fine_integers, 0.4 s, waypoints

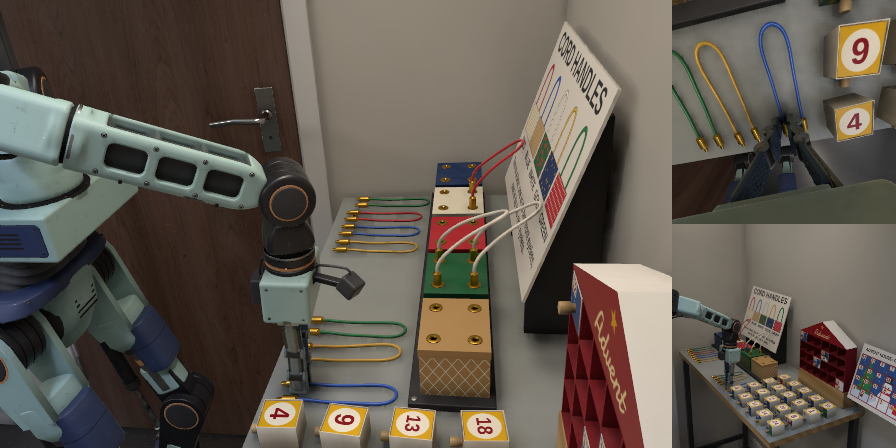R 494 -192 21, -7 0 -100, 7 -100 0, 11. Base. Camera 725 -816 584, -22 86 -45, 98 19 -11
49361,-19197,2088,-31361,-1099,1041,1141,0,0,0

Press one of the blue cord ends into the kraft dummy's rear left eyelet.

49383,-19298,1893,-31361,-1096,1084,4,-2,12,-1
